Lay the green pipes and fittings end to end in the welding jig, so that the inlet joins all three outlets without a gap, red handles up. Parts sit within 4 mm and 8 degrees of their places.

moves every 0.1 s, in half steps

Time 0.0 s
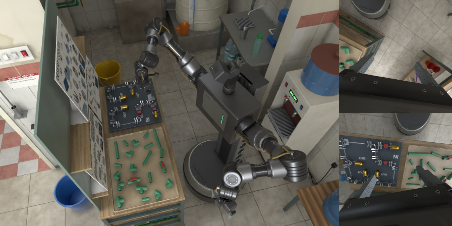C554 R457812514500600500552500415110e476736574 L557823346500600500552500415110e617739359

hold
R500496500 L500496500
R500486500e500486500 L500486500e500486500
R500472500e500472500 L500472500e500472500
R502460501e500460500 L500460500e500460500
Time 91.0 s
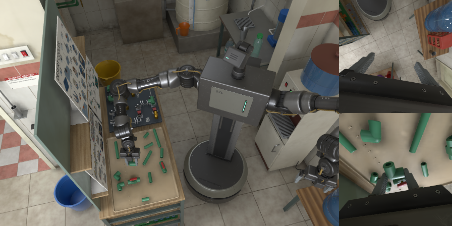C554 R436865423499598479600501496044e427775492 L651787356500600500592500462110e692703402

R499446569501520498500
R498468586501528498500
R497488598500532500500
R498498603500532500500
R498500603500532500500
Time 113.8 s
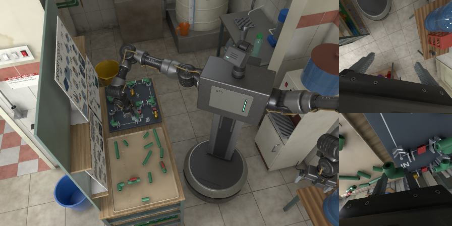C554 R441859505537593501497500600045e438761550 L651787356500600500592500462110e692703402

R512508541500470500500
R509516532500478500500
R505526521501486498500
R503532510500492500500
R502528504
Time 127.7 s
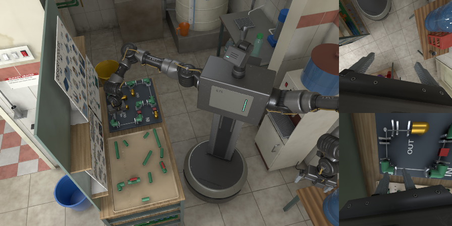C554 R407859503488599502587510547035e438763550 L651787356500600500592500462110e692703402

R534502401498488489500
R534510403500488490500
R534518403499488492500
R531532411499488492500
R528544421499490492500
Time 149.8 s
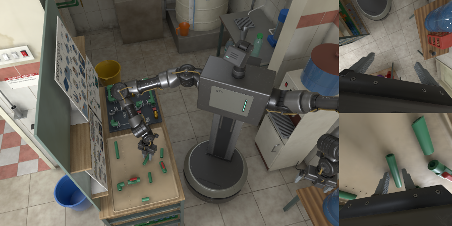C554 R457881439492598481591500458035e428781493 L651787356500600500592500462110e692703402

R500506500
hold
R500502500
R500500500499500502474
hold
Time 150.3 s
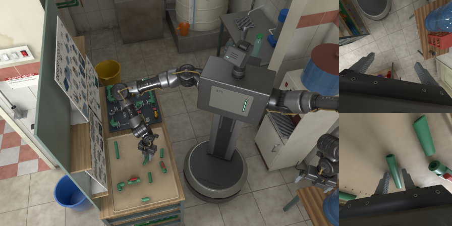C554 R457882439491598481591500458035e428781493 L651787356500600500592500462110e692703402

R500500500500500500500
hold
hold
hold
R500498500
R500488500
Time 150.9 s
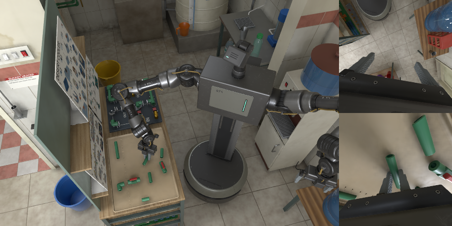C554 R457881439491598481591500458019e428781493 L651787356500600500592500462110e692703402

R500474503
R498450506
R496428512500502500500
R490420527502506501500
R480424547503508502500
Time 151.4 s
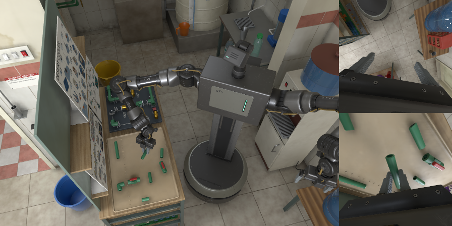C554 R455865443490598481590501456019e427774499 L651787356500600500592500462110e692703402

R472442569502512504500
R465466584502516504500
R461484593504516505500
R459496599504518505500
R461500600504518505500
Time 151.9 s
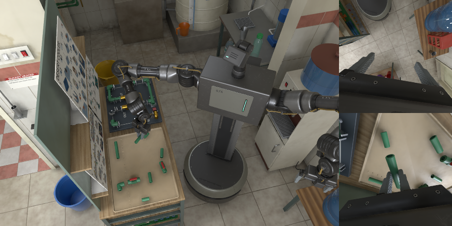C554 R446859467484598485582505443019e428768523 L651787356500600500592500462110e692703402

R461500600505518504500
R459500599505518504500
R459500599502518504500e545484608
R461500600502516504500e550488607
R462500599505516504500e551488593
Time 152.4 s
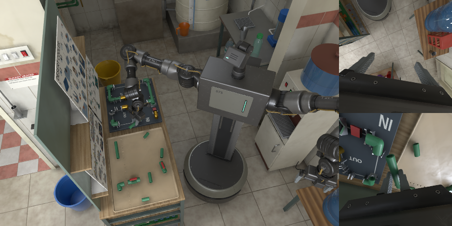C554 R435859494479597492572510431019e438764551 L651787356500600500592500462110e692703402

R459500599505518504500e552484584
R459500596504518505500e554486578
R459500599504518505500e558488573
R462500599505518504500e558490563
R461500600505518504500e554492555
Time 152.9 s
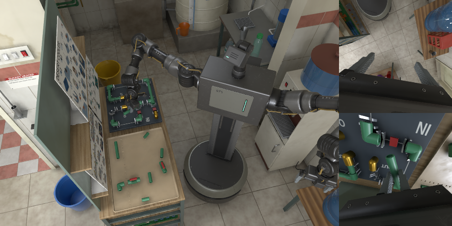C554 R425859520475597499559515421019e453760571 L651787356500600500592500462110e692703402

R459500599505516504500
R460500597505516504500
R460498597505518504500
R459498599505518504500
R459500599505518504500e529498521
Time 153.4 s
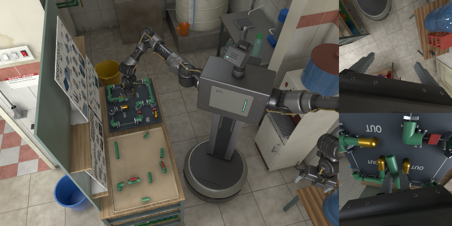C554 R414859547473596508545520413019e465757581 L651787356500600500592500462110e692703402

R460500597505518504500e524504518
R459500599506518502500
R459500599506518502500
R461500596505518504500
R463498594505516504500
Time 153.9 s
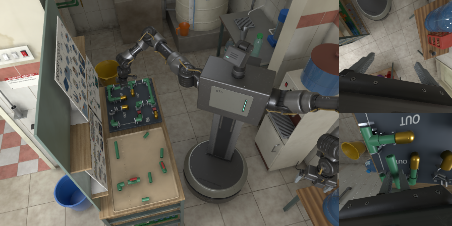C554 R404859574473595516530524408019e469758583 L651787356500600500592500462110e692703402

R464500588506514502500
R471506573506512502500
R477514555504510501500
R483524532502506501500
R492530517502504501500
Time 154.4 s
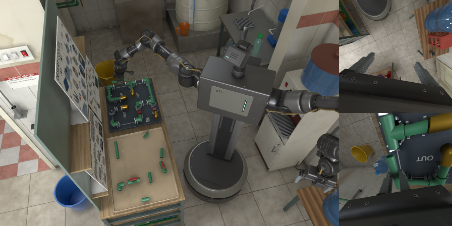C554 R397863589474594521522527406019e466761582 L651787356500600500592500462110e692703402

R498524506
R500514500
R501506498
hold
hold
R500504500
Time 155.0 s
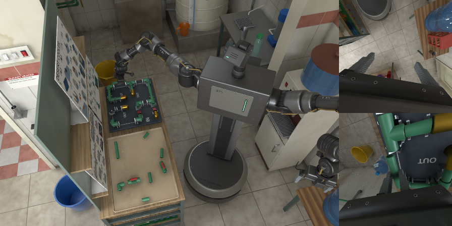C554 R397866590474594522521528406019e465764581 L651787356500600500592500462110e692703402

R500510500
R498518499
R500522500
R500524500
R500524500
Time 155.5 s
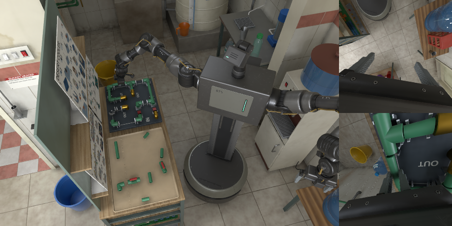C554 R397871590474594522521528406019e464767580 L651787356500600500592500462110e692703402

R500518500
R500512500
hold
hold
hold
R500502500498500499510
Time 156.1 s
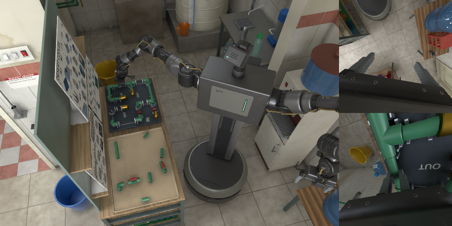C554 R397873590473594522521528406019e463769580 L651787356500600500592500462110e692703402

hold
hold
R500500500
hold
hold
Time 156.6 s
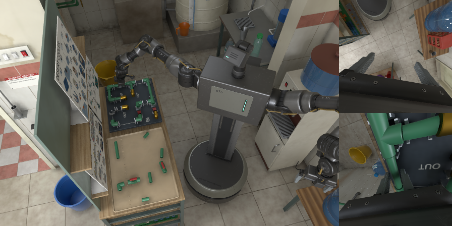C554 R397874590474594521521527406029e463769579 L651787356500600500592500462110e692703402

R501492498
R502480494
R505462486
R506440475500498500500
R510438460500494500500
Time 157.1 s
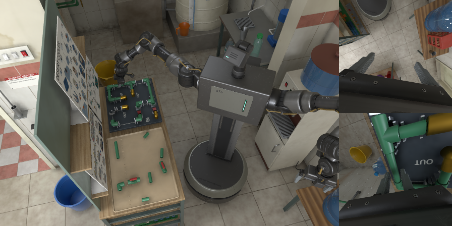C554 R398866586474594521522527406029e465763581 L650787356500600500592500462110e692703402

R514452444498490499500
R518474426496484499530
R520490410496478499500e503496502
R521498401497474498500
R523500395497474498500
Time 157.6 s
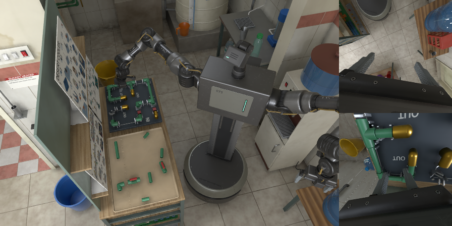C554 R402859566471595514537525410048e466758582 L651787356500600500592500462110e692703402

R525500392495474496500
R527500390494472498500
R525500392494472498500
R524500393495474496500e469510475
R525500392496474495500e462512467
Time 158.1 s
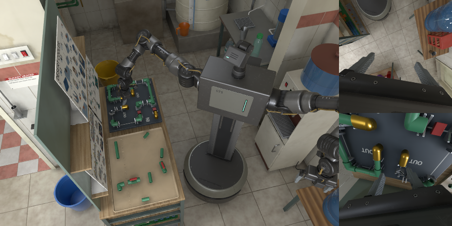C554 R409859537471596503559520421059e459759576 L651787356500600500592500462110e692703402

R523500392497472498500e459510462
R524502391497472498500e455508454
R525500392496474495500e454510448
R527500390496474495500e450514443
R525500392496472495500
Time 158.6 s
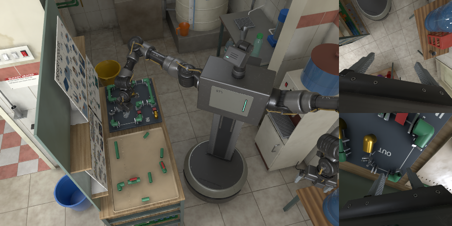C554 R415859508475597494577516438059e447762564 L651787356500600500592500462110e692703402

R524500393496472495500
R525500392498472496500
R525500392498474496500
R527500393498474496500
R524498393498474496500
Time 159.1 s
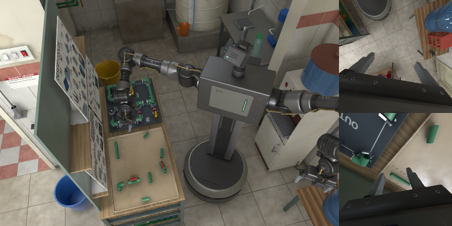C554 R421859478481597486591512459059e434764543 L651787356500600500592500462110e692703402

R524498393498474496500
R524500393498472496500
R524500393498472496500
R525500392499474494500
R526498395499474494500e487504403
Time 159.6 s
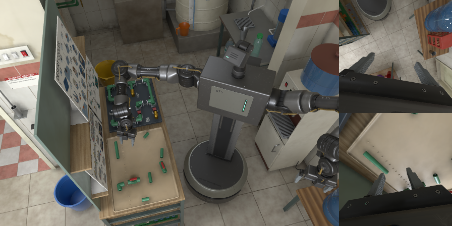C554 R427859450489598481598507483059e427768518 L651787356500600500592500462110e692703402

R525498392498472496500e492496400
R524498393498472496500e498498402
R524500393499474494500
R525500392501474496500
R525508396501474496500
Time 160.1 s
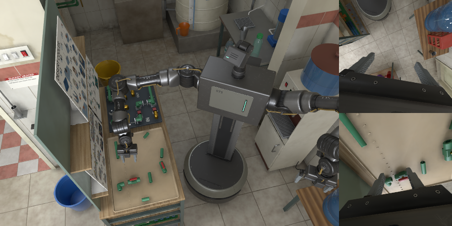C554 R434859420499598479600503508059e427768491 L651787356500600500592500462110e692703402

R523520405500476497500
R520530420500480497500
R514536441500486497500
R509536464498492499500
R503526482
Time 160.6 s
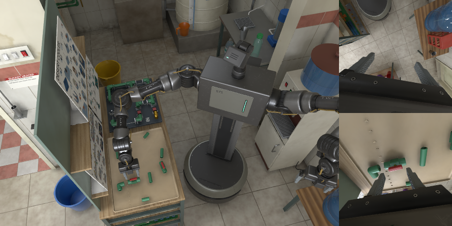C554 R438867401505598480597500524059e432774471 L651787356500600500592500462110e692703402

R501514496500498500500
hold
hold
hold
R500508500499500502500
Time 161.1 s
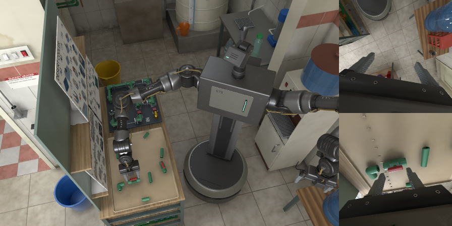C554 R438869401505598480597500525059e433775470 L651787356500600500592500462110e692703402

R502516501
R502520501
R500522500
R500518500
R500514500
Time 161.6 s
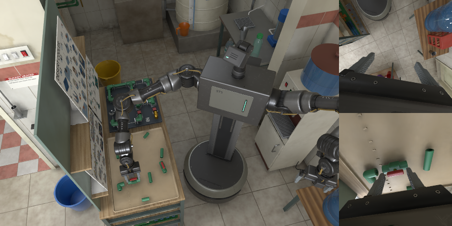C554 R439874401505598480597500525059e433777469 L651787356500600500592500462110e692703402

R499510502
R499506502
R500502500
hold
R500500500500502500473
hold
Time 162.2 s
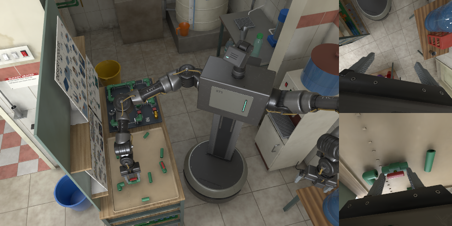C554 R438875401505598480597500525057e434778469 L651787356500600500592500462110e692703402

hold
hold
hold
hold
R500492500
R500482500
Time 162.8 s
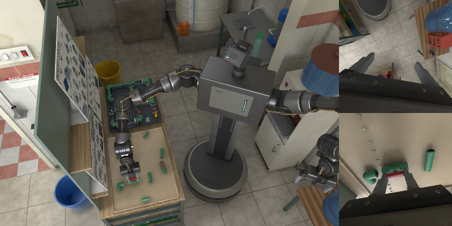C554 R438874401505598480597500524043e434778469 L651787356500600500592500462110e692703402

R500462503500498500500e494472505
R502440507
R506432519500494500500
R507442538500488500500
R510462560500480500500
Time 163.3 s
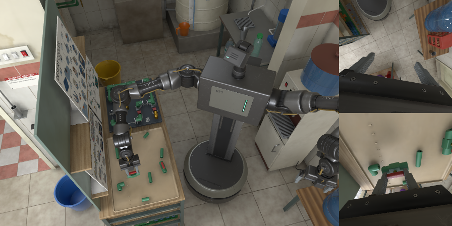C554 R440860406506598480595501531043e430770475 L651787356500600500592500462110e692703402

R514482578500474500500
R517494592501470498500
R521500600501466498500
R521500603501466498500e488490583
R521500603500466500500
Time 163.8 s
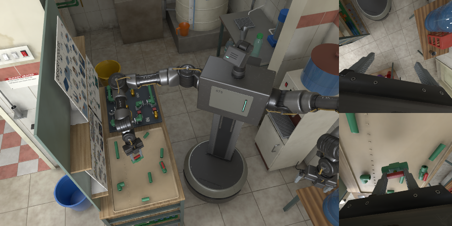C554 R445858432511598482582501557043e426768497 L651787356500600500592500462110e692703402

R521500603500464500500
R520500604501464498500
R520500604501466498500
R521500603501466498500
R521500603500466500500
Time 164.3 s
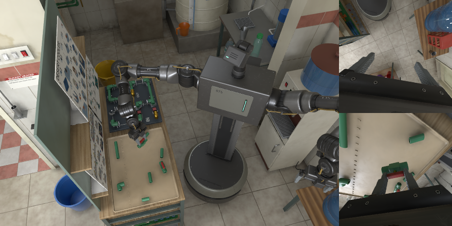C554 R451859459517598487559501580043e427767521 L651787356500600500592500462110e692703402

R519500601500466500500
R520500604501466498500
R519500601501466498500
R519500601500466500500
R519500601502466501500e538496583 Le498500499
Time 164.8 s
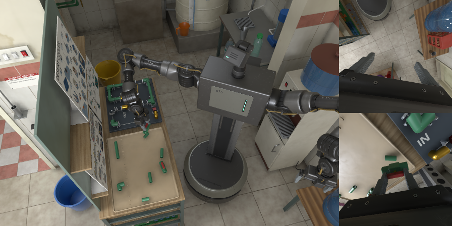C554 R456859487520598493531501595043e434765544 L651787356500600500592500462110e692703402

R521500603502466501500
R521500600500466500500
R520500604501466498500
R519498601500466500500e558486573
R521498600500466500500e562488571
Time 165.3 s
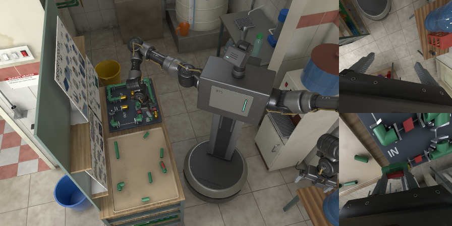C554 R462859514521598499500501600043e448762565 L651787356500600500592500462110e692703402

R519500596500468500500e563484566
R515500584502472501500e553482552
R513500567502478501500e544488538
R508500543500486500500
R505500524501492498500
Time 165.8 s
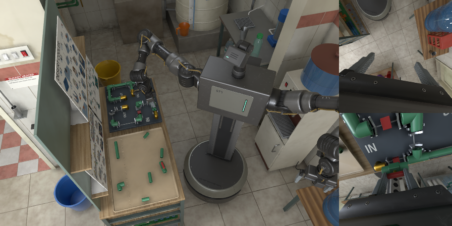C554 R466859532520598504479501598043e462758579 L651787356500600500592500462110e692703402

R502500511
R500500503500498500500
R500500500
R500500500
hold
hold
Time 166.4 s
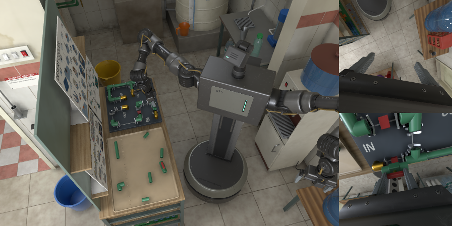C554 R466859533520598504478500598043e463758579 L651787356500600500592500462110e692703402

R500504500
R500510500
R500518500
R500524500
R500528500
